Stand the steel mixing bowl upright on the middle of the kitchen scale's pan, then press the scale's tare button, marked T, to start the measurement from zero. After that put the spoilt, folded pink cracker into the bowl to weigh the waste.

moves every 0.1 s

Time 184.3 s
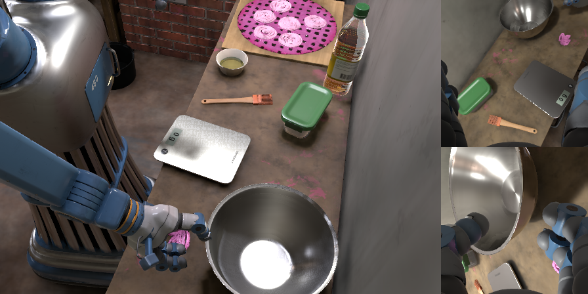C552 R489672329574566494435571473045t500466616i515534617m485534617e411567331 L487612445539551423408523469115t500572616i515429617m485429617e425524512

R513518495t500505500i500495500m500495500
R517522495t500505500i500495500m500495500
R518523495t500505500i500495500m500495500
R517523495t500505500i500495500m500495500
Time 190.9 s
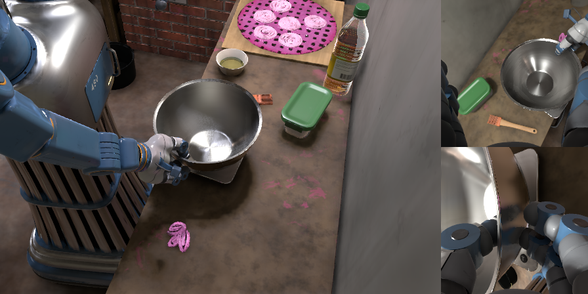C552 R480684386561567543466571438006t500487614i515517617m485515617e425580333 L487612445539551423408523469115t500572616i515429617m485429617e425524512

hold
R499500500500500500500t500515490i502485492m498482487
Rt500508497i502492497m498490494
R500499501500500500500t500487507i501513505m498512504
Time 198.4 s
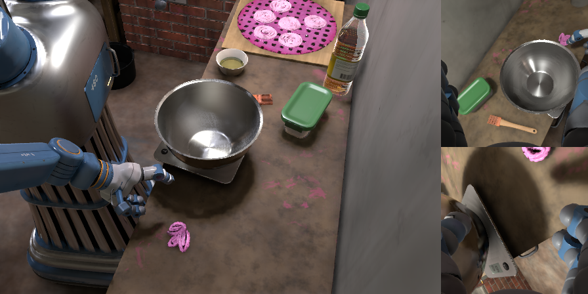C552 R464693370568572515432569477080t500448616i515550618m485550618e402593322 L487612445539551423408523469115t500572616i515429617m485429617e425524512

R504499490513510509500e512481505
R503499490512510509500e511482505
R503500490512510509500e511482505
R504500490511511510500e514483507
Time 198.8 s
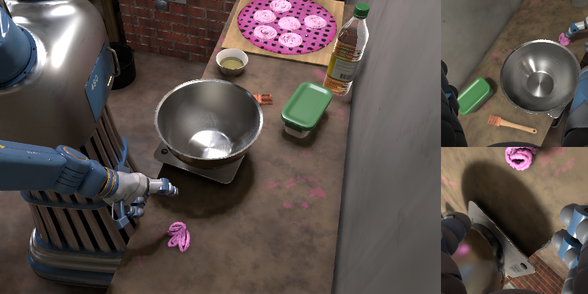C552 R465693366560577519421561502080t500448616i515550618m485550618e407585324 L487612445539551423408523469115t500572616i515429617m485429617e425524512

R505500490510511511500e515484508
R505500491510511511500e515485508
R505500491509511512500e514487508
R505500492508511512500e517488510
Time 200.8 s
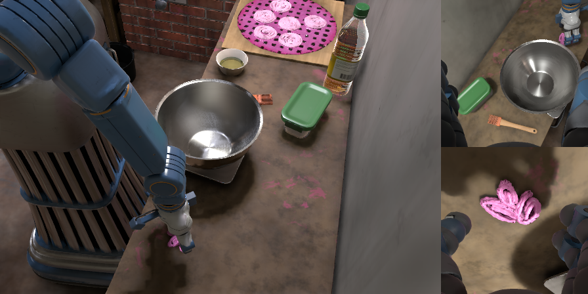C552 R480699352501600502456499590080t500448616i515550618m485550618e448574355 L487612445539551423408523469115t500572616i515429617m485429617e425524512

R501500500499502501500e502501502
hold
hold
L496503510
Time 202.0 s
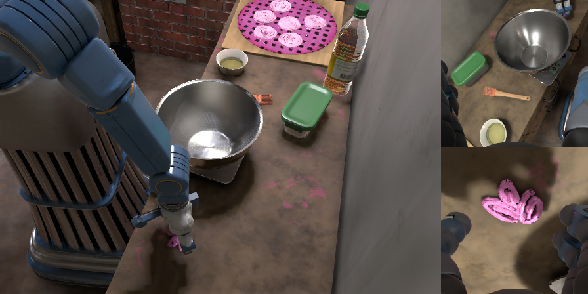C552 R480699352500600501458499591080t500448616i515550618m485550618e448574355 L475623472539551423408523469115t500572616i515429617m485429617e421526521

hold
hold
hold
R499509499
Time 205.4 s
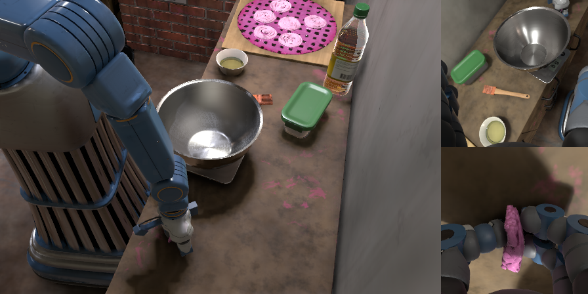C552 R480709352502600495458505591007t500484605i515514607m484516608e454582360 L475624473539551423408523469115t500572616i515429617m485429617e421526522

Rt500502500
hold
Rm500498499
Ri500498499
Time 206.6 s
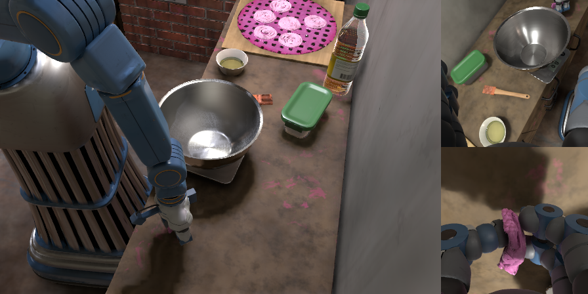C552 R480698354503600493453507588005t500486606i515513608m484514608e452571363 L475624473539551423408523469115t500572616i515429617m485429617e422526522

R501466516494485499500
R501467518494484499500
R501469520494483499500
R501470520493483499500
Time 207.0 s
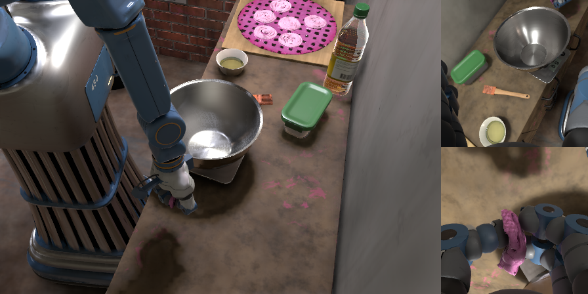C552 R480683362508599486433516573005t500486605i515513608m484514608e452556379 L475624473539551423408523469115t500572616i515429617m485429617e422526522

R501470521493484499500
R502471522493484499500
R502473522493483499500
R502476523493483499500
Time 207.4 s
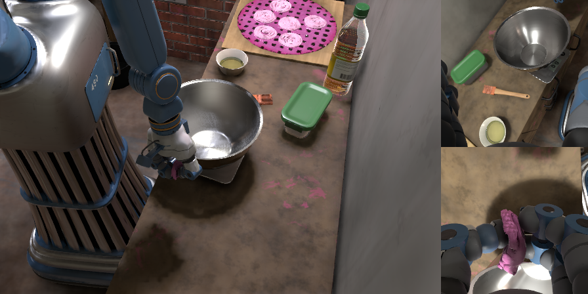C552 R481670371514596478418524551005t500486605i515513608m484514608e449546398 L475624473539551423408523469115t500572616i515429617m485429617e422526522

R503480524493484499500
R505483525493484499500
R506486526494483499500
R506491527494483499500
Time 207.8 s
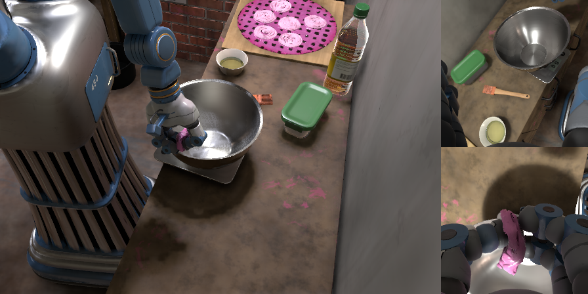C552 R483662383522594473408530526005t500486605i515513608m484514608e444542418 L475624473539551423408523469115t500572616i515429617m485429617e422526522

R507494528493483499500
R508498530493483499500
R509503532493484499500
R511508534494484499500
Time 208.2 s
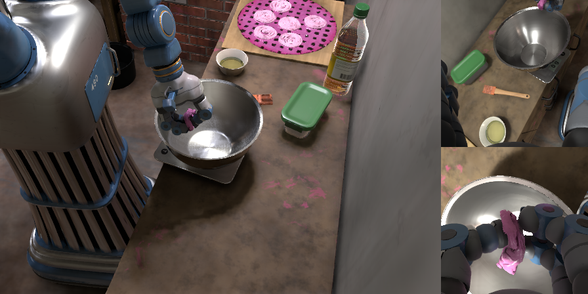C552 R487662396531590470405532498004t500486605i515513608m484514608e440547441 L475624473539551423408523469115t500572616i515429617m485429617e421526522

R513511536494483498500
R512515534494483498500
R510518529493483499500
R509521521493483499500
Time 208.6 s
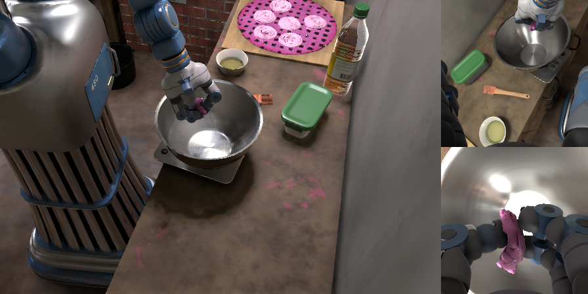C552 R492668411541587471410532470004t500486605i515513608m484514608e433563462 L475624473539551423408523469115t500572616i515429617m485429617e421526522

R507524513494484498500
R505528506494484498500i500498499
R504531501494484499500
R503532499495487499500
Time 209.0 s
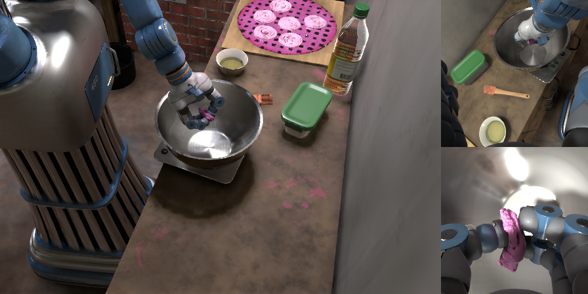C552 R495681414549583474421530446004t500486605i515512608m484514608e428589475 L475624473539551423408523469115t500572616i515429617m485429617e421526522

R503532498497491499500
R502530498
R502527499500499500500e495536500
R502522499
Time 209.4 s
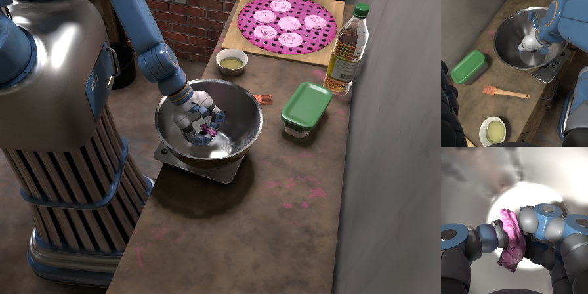C552 R496694414552582476426528439004t500486605i515512608m484514608e426608477 L475624473539551423408523469115t500572616i515429617m485429617e422526522

R501516499
R500508499500500500500e504504497
Re502500499
hold
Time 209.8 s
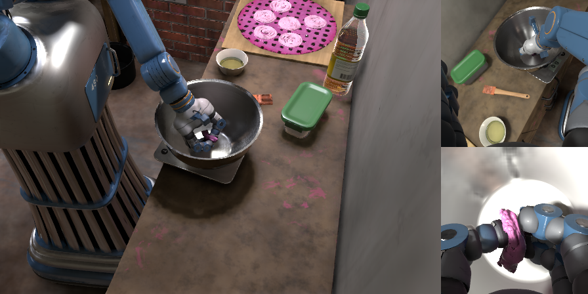C552 R496699413552582476426528439004t500486605i515512608m484514608e426612476 L475624473539551423408523469115t500572616i515429617m485429617e421526522

hold
hold
hold
R500499500t500498502i500502502m501501502
R500498500t500483509i500518509m501517509
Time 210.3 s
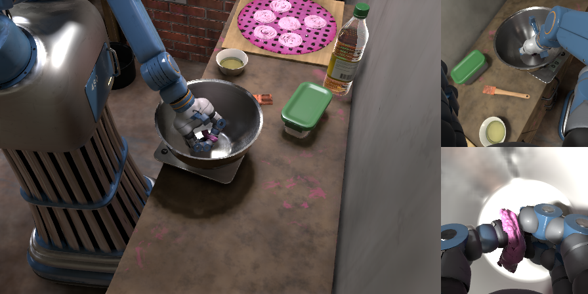C552 R496699413552582476426528439005t500486606i515512608m484514608e426611476 L475624473539551423408523469115t500572616i515429617m485429617e421526522

R500497500t500466511i500536510m501534510
Rt500460508i500542507m501536507
R499498500t500463502m500535502e497503501
R499498500t500478499i500521499m499527499
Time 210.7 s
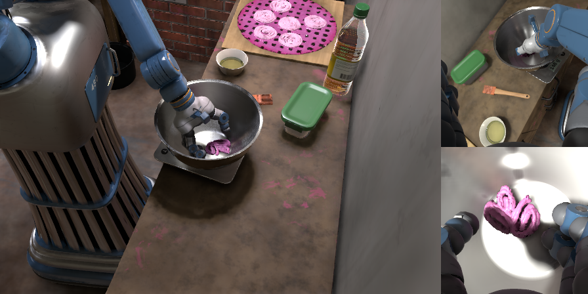C552 R496697413552582476426529439073t500450617i515548619m487542618e426611476 L475624473539551423408523469115t500572616i515429617m485429617e421526522

R499500500t500490499i500510499m498525498
R499501499m497521496
R498501499m497519496
R498501499m496515496
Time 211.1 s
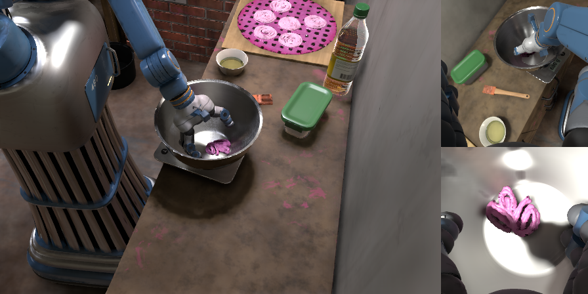C552 R496696414552582475426528438097t500440616i515557618m488561617e425610476 L475624473539551423408523469115t500572616i515429617m485429617e422526522

R499500500t500501500
R499500500m495506498
R499499500m495502500
Rm495499501
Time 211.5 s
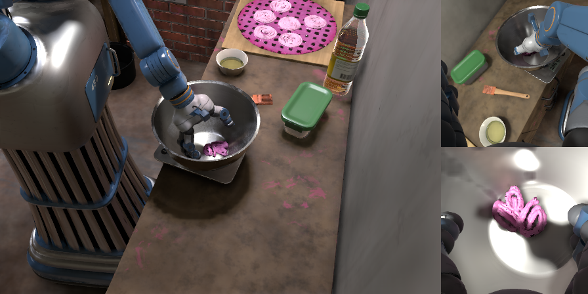C552 R496696414552582475426528438100t500440616i515558618m485568615e425609476 L475624473539551423408523469115t500572616i515429617m485429617e421526522

R499499500m496497501
R499498500m497495501
R499498500m498493501
R500497500m501493502
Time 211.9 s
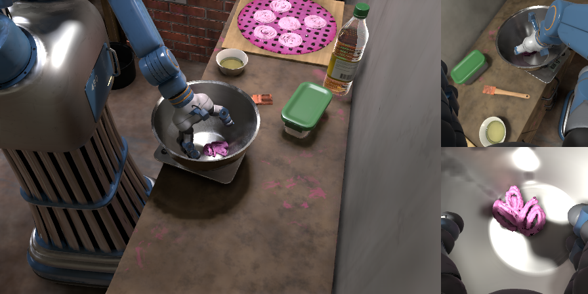C552 R496695414552582476426528439098t500441616i515558618m482564616e425609477 L475624473539551423408523469115t500572616i515429617m485429617e421526522

R499492500m503494502e502490500
R498486500m503496501e502486500
R497477499502498498500e497486503
R495468497504496497500e495485504
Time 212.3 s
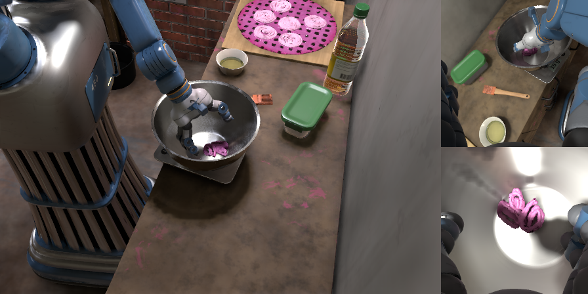C552 R495689413553582477427530438095t500441616i515558618m484559617e425604477 L475624473539551423408523469115t500572616i515429617m485429617e421526522

R493461496504496497500
R491458495504497497500
R491457494505497497500e500468499
R491457494505496496500e501468497
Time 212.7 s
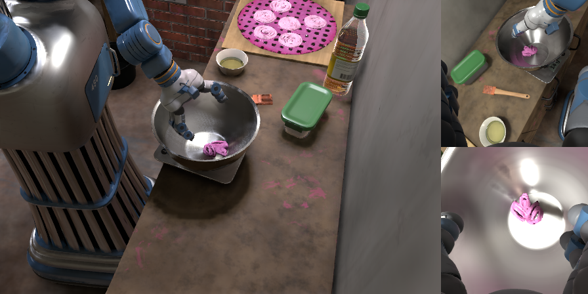C552 R492670411558580486433538436095t500441616i515558618m485559617e423593478 L475624473539551423408523469115t500572616i515429617m485429617e422526522

R491458494505495496500e500470497
R492459495505495496500e501472494
R493465495504497497500e500475494
R494473496503498498500
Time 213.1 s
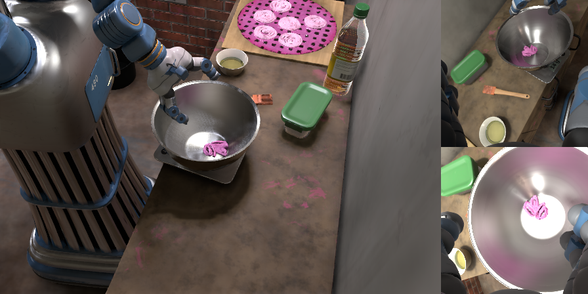C552 R488653409563577495439546435095t500441616i515558618m485559617e423580476 L475624473539551423408523469115t500572616i515429617m485429617e421526522

R497486498
hold
hold
R500500500
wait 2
R500499499
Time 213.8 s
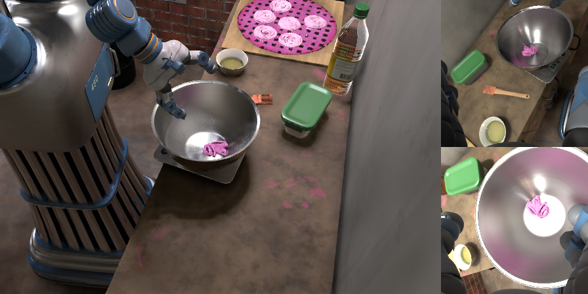C552 R487649408564577497440547435095t500441616i515558618m485559617e423577475 L475624473539551423408523469115t500572616i515429617m485429617e421526522

hold
hold
hold
hold
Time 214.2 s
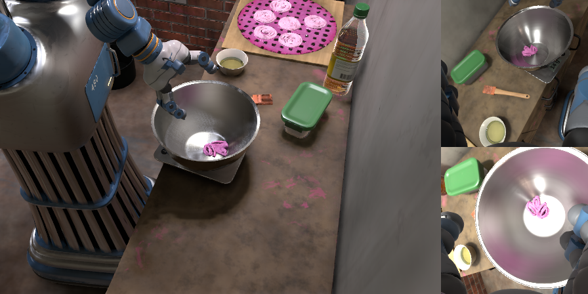C552 R487649408564577497440547435095t500441616i515558618m485559617e424577475 L475624473539551423408523469115t500572616i515429617m485429617e421526522

hold
hold
hold
hold
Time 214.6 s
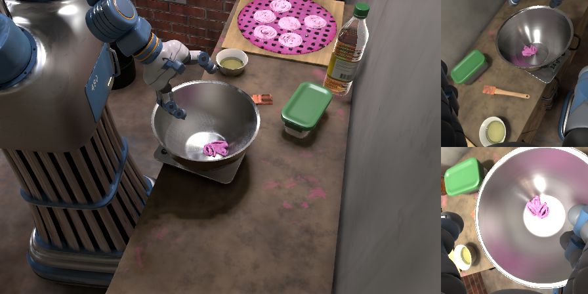C552 R487649408564577497440547435095t500441616i515558618m485559617e424577475 L475624473539551423408523469115t500572616i515429617m485429617e421526522

done
